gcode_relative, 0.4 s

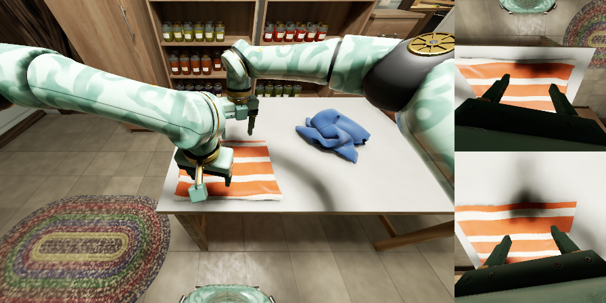R 581 -31 87, -8 -1 -100, 22 -98 0, 81. L 407 44 86, 13 -3 -99, 21 98 0, 81. Base. Head 0 49. Camera 199 0 428, 66 0 -75, 0 -100 0

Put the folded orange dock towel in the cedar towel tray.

T1 G91 G1 X11.0 Y36.5 Z-39.2 A-0.4 B0.7 C-9.7 S80.7
T2 G91 G1 X-0.3 Y-35.4 Z-39.0 A-0.2 B-0.2 C10.1 S80.8
